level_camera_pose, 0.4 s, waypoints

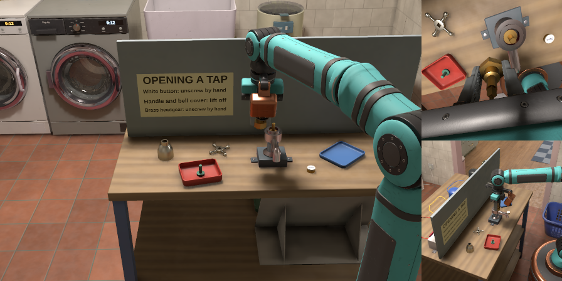R 130 640 1161, -1 100 0, 100 1 -6, 33. Camera 1646, -1 52 86, 100 2 0
R533660540499600500600501494033

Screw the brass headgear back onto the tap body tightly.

R543659548500600500600500506023
